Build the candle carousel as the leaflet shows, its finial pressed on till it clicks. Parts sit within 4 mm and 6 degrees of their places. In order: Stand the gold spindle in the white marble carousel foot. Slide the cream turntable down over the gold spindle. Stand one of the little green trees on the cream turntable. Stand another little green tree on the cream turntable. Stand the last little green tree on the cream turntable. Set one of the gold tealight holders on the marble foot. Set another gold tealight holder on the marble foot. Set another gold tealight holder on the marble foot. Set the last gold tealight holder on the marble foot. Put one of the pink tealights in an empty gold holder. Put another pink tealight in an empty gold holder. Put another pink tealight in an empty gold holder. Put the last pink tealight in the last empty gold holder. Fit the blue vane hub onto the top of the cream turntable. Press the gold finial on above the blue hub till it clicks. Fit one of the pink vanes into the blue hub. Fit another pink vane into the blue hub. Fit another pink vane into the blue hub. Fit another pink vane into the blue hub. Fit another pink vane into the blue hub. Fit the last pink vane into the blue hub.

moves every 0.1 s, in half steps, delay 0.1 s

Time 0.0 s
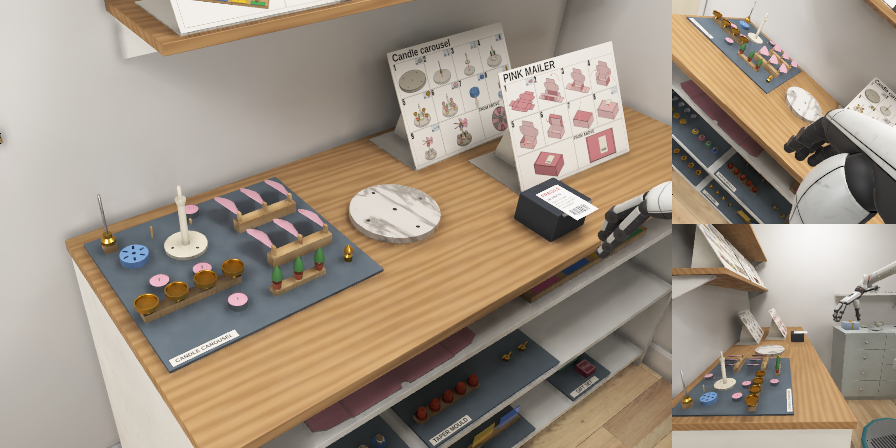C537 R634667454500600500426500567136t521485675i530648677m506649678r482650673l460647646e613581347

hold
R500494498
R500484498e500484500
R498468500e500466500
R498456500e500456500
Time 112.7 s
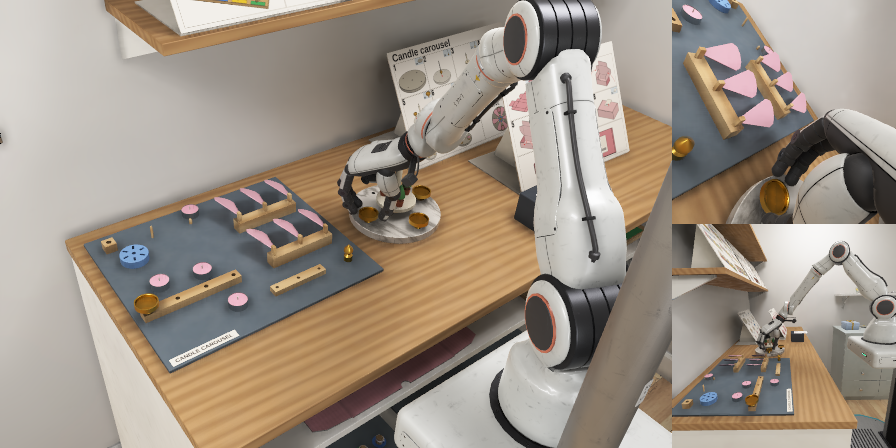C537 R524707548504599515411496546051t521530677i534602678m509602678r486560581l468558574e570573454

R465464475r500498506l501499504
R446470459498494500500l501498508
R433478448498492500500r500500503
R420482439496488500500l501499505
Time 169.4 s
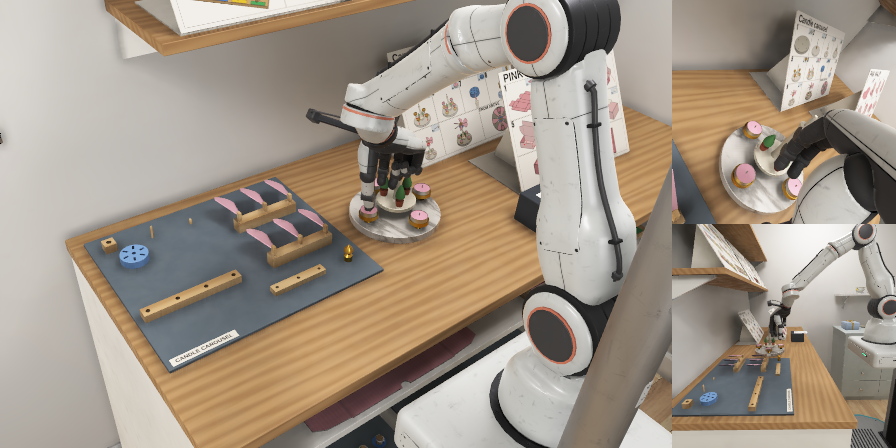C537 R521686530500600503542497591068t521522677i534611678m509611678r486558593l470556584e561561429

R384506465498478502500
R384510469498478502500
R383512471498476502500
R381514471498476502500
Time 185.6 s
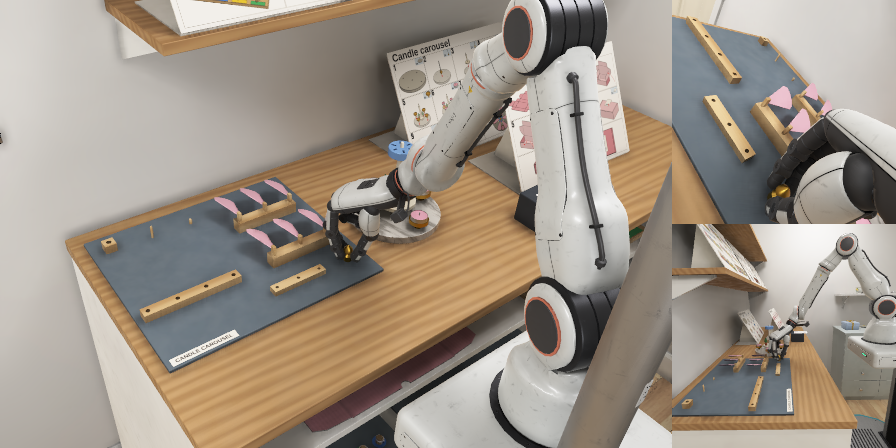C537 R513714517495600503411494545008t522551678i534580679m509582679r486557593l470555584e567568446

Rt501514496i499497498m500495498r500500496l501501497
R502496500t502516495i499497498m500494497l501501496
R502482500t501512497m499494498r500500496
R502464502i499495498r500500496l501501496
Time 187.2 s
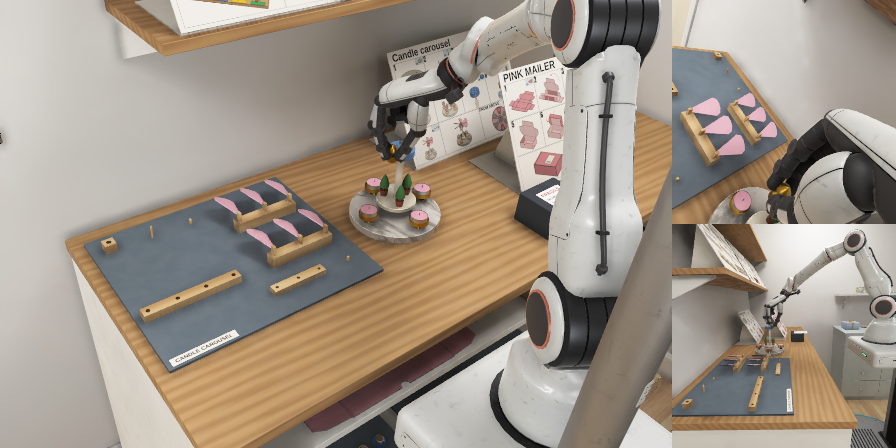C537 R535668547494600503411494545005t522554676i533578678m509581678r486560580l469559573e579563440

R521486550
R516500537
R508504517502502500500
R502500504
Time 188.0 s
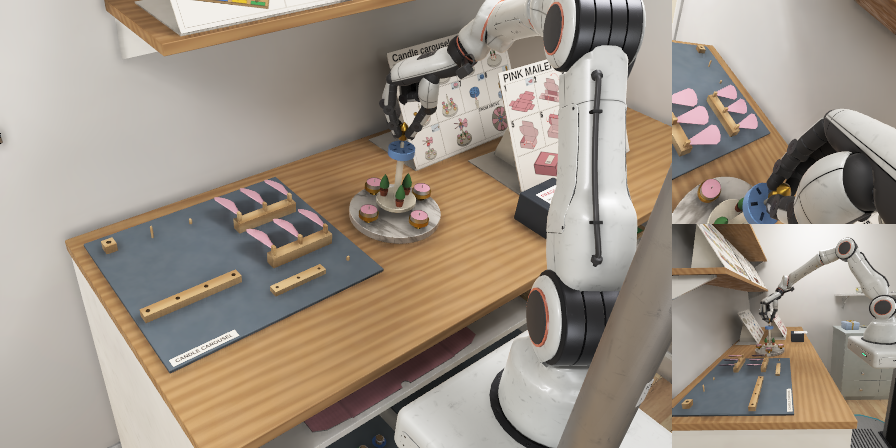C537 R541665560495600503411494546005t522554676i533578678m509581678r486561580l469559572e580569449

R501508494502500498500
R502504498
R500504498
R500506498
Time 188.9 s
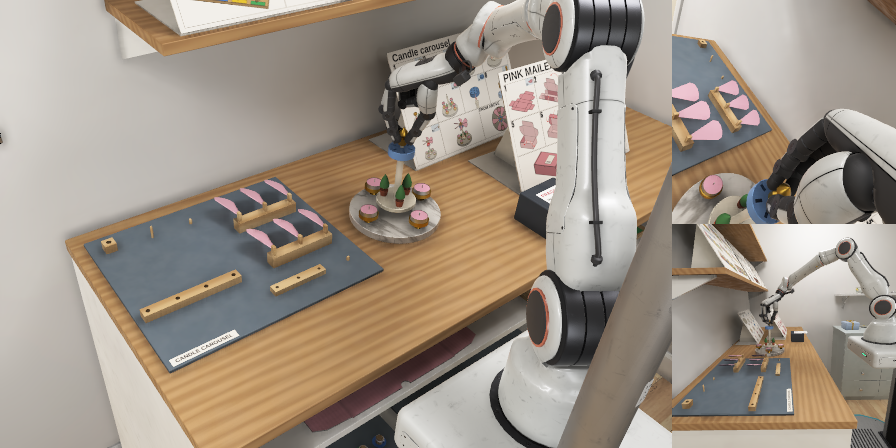C537 R541668559496600504411495546005t522554676i533578678m509581678r486561580l469559572e580569449

R502504496
R502506498
R500506498
R500506498
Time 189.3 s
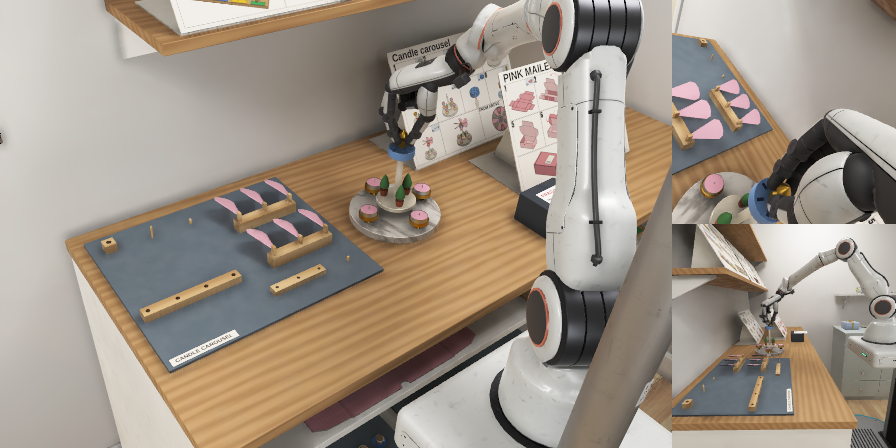C537 R541669559496600504411495546004t522554676i533578678m509581678r486561580l469559572e580569450

R500506498
R502510498
R502514496
R502516496
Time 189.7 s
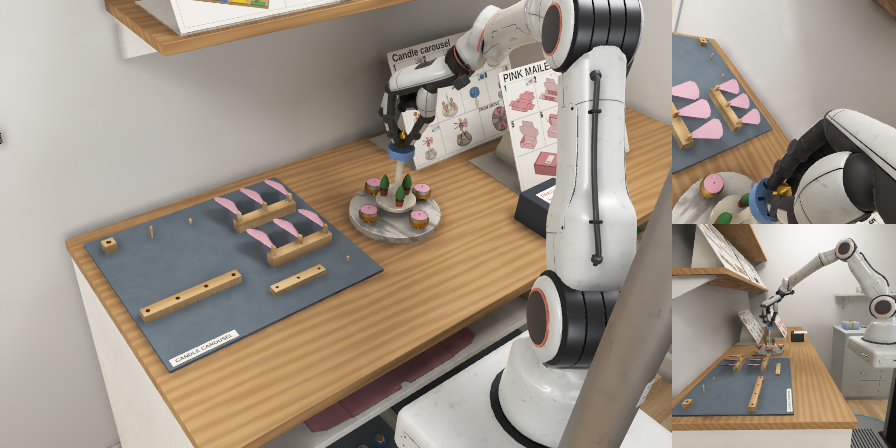C537 R541669559496600505411495546004t522554676i533578678m509581677r486561580l469559572e580569450

R502518498
R500520498
hold
R502512496
R502508496
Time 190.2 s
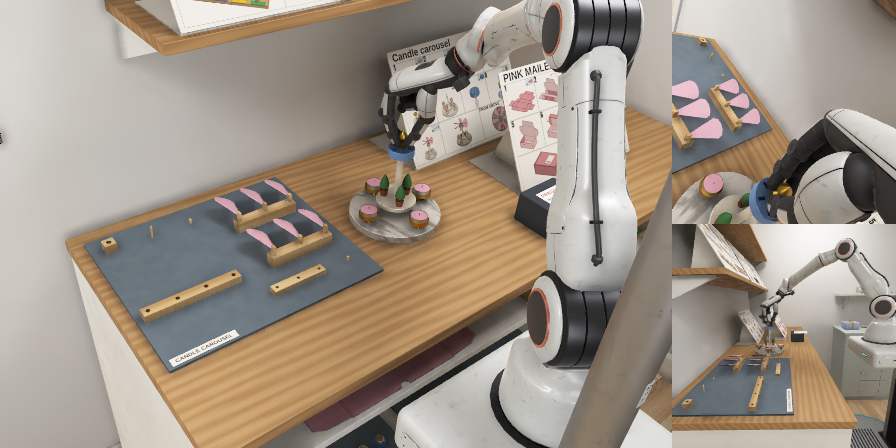C537 R541670560496600505411494546004t522554676i533577678m508581677r486561580l469559572e580569450

R502502496
R500498498
R500496498
R500494498
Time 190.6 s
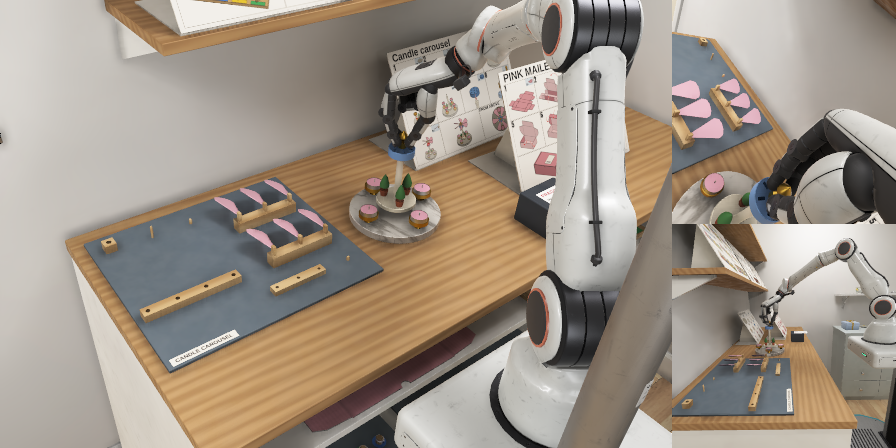C537 R541670559496600504411495546004t522554676i533578678m508581677r486561580l469559572e580569450

R502492496
R502490498
hold
R500496498
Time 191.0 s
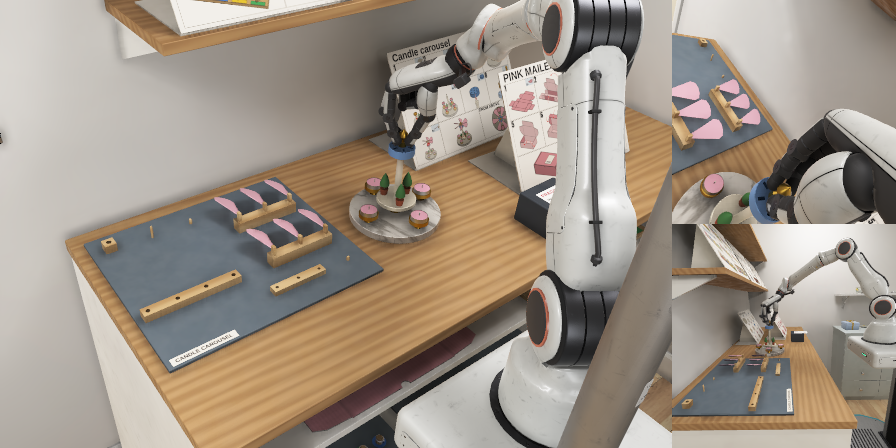C537 R541669559496600504411495546004t522554676i533578678m509581678r486561580l469559572e580569450

hold
hold
R502500496
R502502498
R500504498
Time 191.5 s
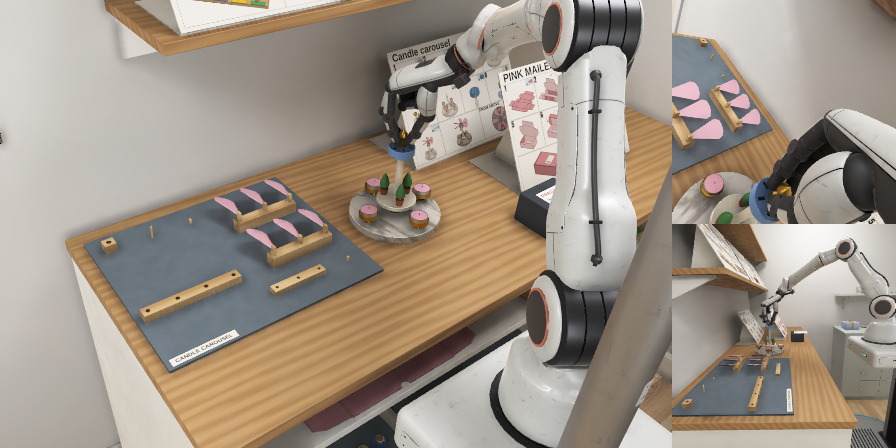C537 R541669559496600504411495546004t522554676i533578678m508581678r486561580l469559572e580569450

R500502498
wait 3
Rt500511497i499495498m500494498
Rt500504499i500498499m500498499
Rt500499500i500501500m500501500
R500496498t500499500i500501500
R500494498t500498500i499502500m500502500
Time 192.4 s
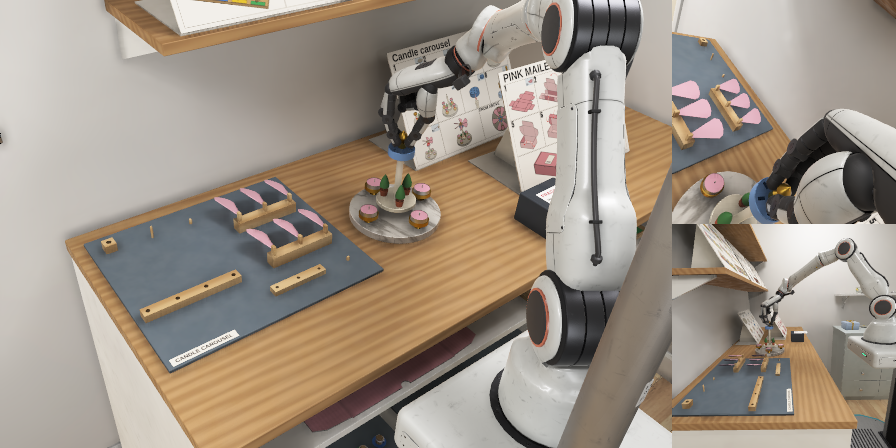C537 R541670559496600504411495546006t522553677i534579678m509582678r486561580l469559572e580569450

R502490496t500498500i500502500m500502500
R502478496t500494500i500507500m500506500r500499502l500499502
R502466498t500491500i500512500m500510500r500500505l500499504
R500456498t500491500i500512500m500510500r500499506l500498504
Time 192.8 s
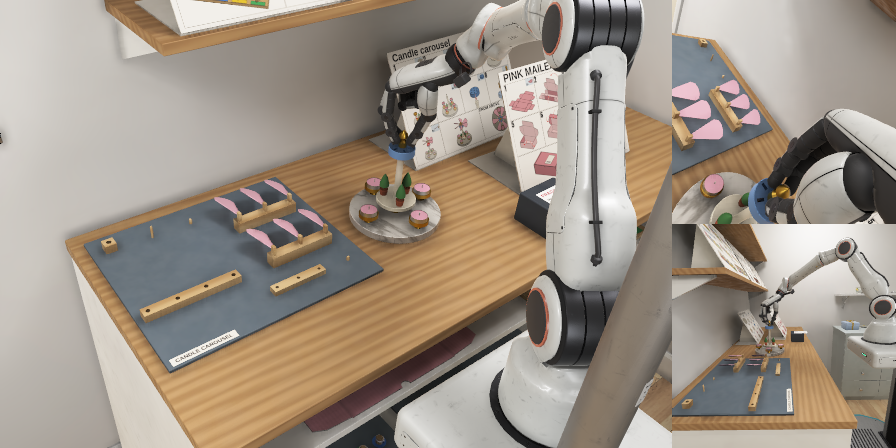C537 R541668559496600504411495546014t522549677i534582678m508586678r486561580l469559573e580569449

R500458498t500495500i500505500m500503500r500499504l501498508
R500470498t500499500m500498500r500495506l501498506
Ri500498500r500497506l500500504
Rr500499506l500500503
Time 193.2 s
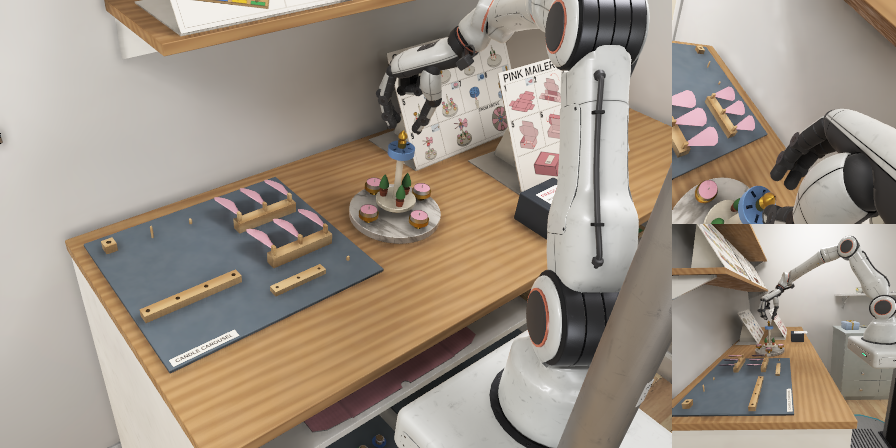C537 R541660559496600504411495546029t522542677i534592678m508592678r486557589l469556582e580567447

Ri500499500r500500503l501500502
Rr500500502
Rt499494501i499508502m500495497
Rt499477503i497527504m499478480
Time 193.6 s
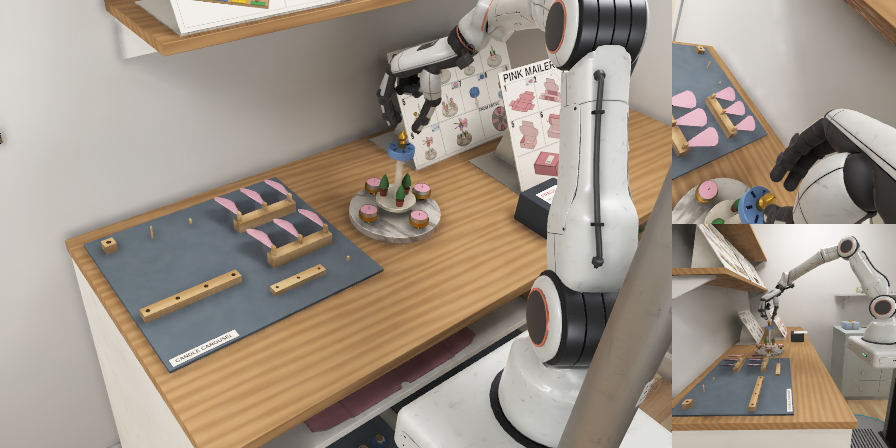C537 R541660559496600504411495546029t522541677i533593678m508590677r486557593l470556584e580567447

Rt500461502i492545501m499471455
Rt500452498i493545497m500481443
Rt501465496i492529495m501496455l500499501
Rt500481496i495513496m501501476
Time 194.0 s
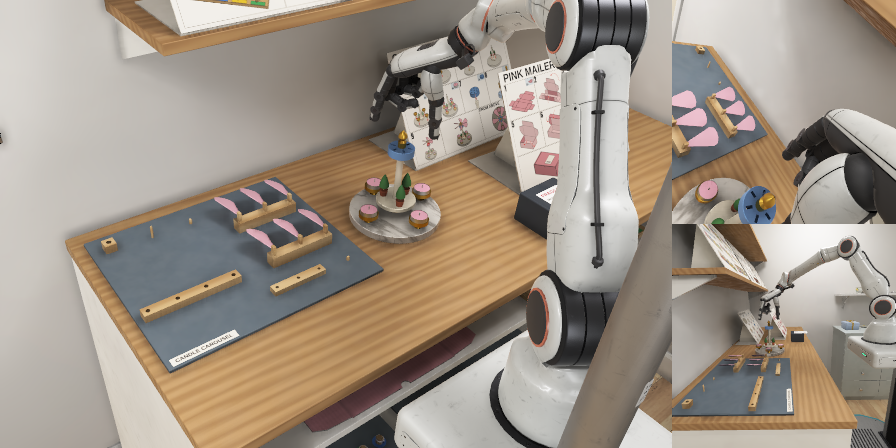C537 R541660559496600504411495546085t521496678i526641679m508562622r486557593l470556584e580567447

Rm501499490
hold
Rt508498499i504503499
Rt505501500
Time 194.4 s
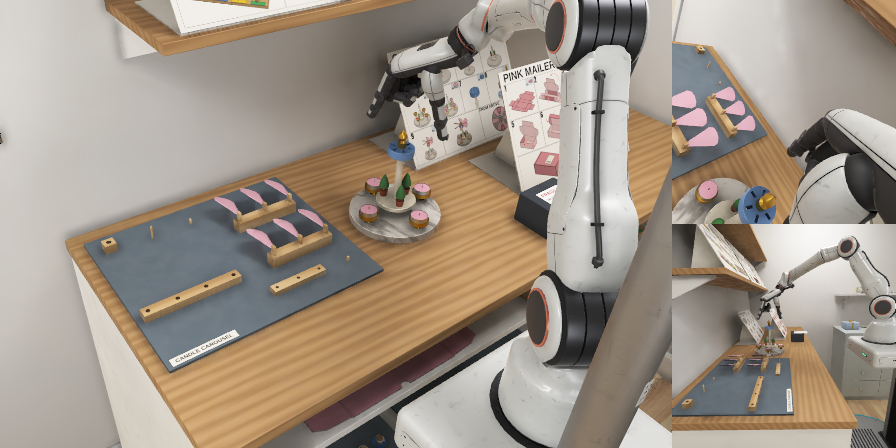C537 R541660559496600504411495546098t522484675i522645677m509562606r486557593l469555585e580567447

Rt502517504i504493502
Rt496516503i504493502
Rt497516503i503493502
Rt499516502i503493502
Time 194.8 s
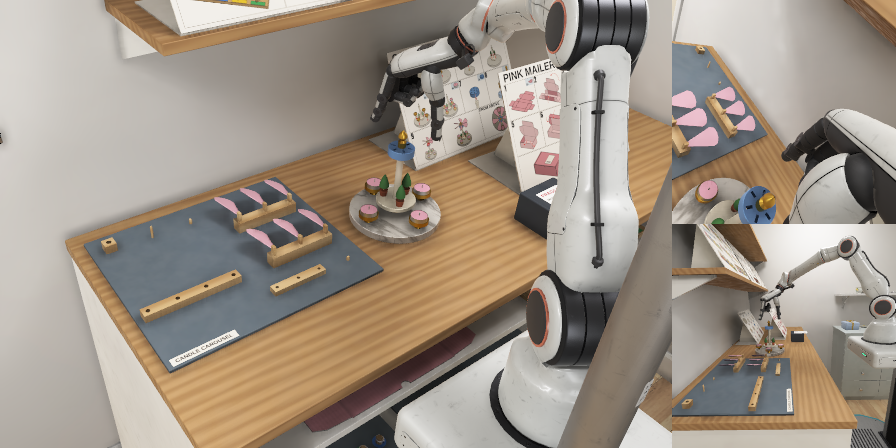C537 R541660559496600504411495546077t524499678i528632681m509562606r486557593l469555585e580567447

Rt501514502i503493502
Rt502514501i503492501
Rt502514501i502492501
Rt502513501i501492501
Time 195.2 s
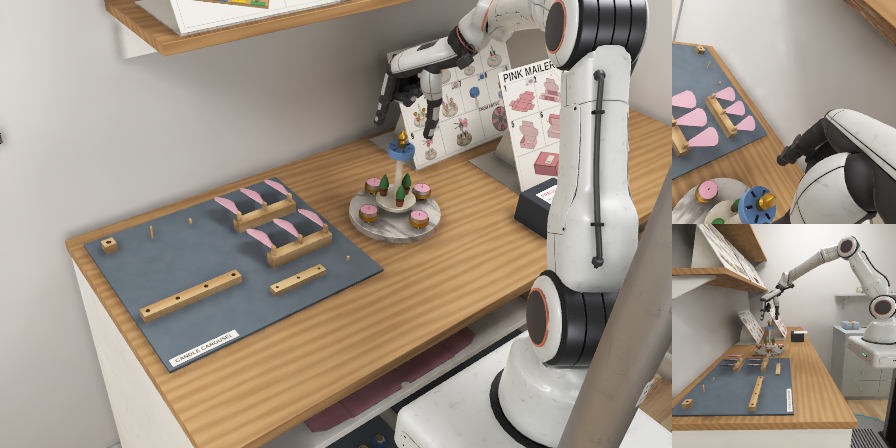C537 R541660559496600504411495546054t525516680i531620683m509562606r486557593l469555585e580567447

Rt502513500i500493500
Rt501512499i499492500
Ri500492500
R498500496500498500500t501507500i500492500
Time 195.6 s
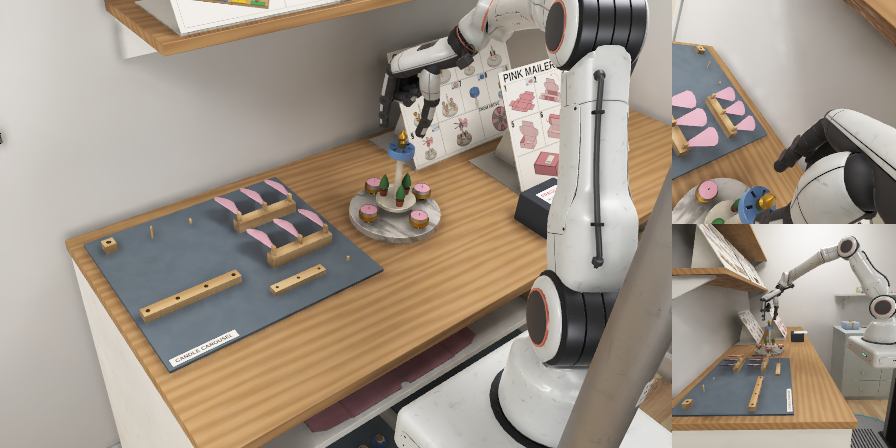C537 R541660559496600504411495546030t527534680i531609684m509562606r486557593l469555585e580567447

R485508487500494500500t501506499i500492499
R470518477500488500500t501505499
R459526468502476500500i499496499
R453528466502466500500t500503499i499494499
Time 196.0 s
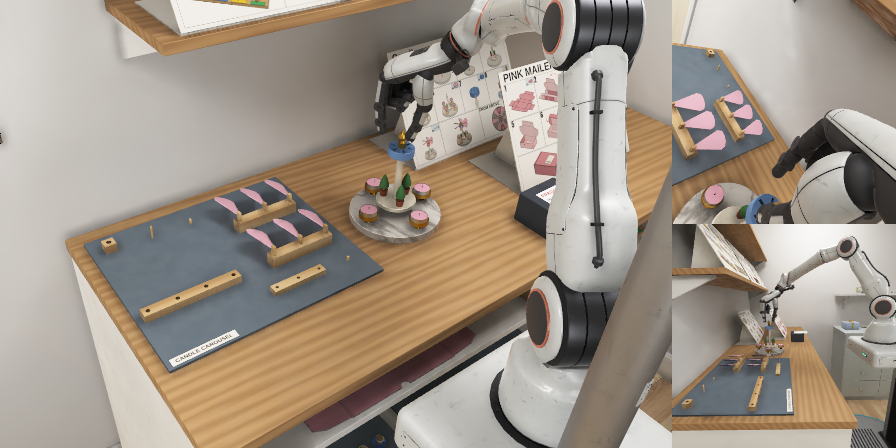C537 R535664555496600504407495536020t528540679i531600683m509562606r486557593l469555585e578568448

R448532463502456500500t500504499i499493499
R444538461502448500500t501505499
R442544459502446500500t501505499i500497499
R442546457502448500500i500498499
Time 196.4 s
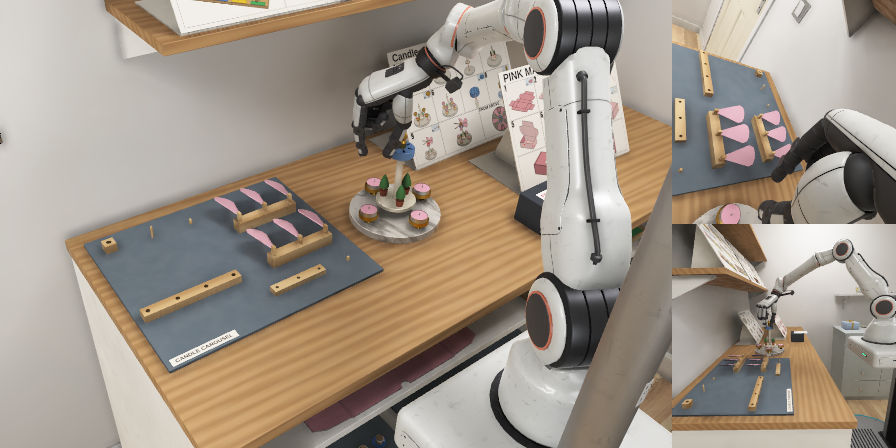C537 R524671549496600505400496505012t529544678i530593682m509562606r486557593l469555585e575571452

R442548457502448500500i500498499
R440552458500446500500i500497499
R442558459500446502500i500496499
R444560463500448502500
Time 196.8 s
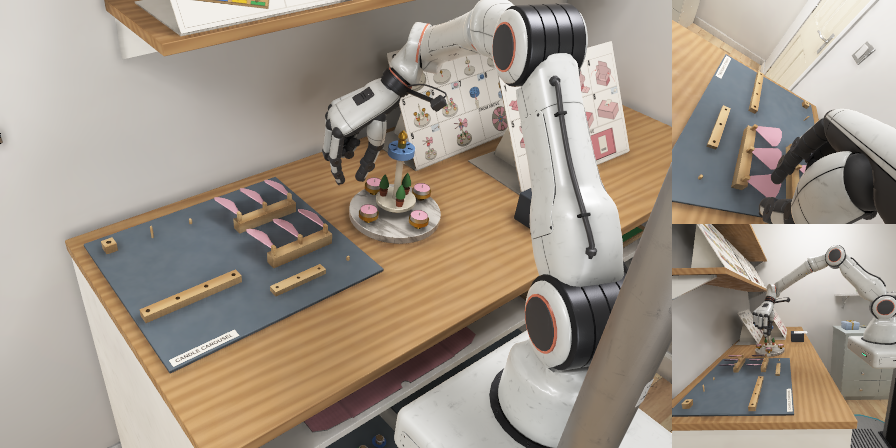C537 R511682540495600505406497465008t529547678i530590680m509562606r486557593l469555585e568578459

R451562469500454502500i500497499
R461558476500464502500
R474552482500478502500
R485542489500490500500i500498499
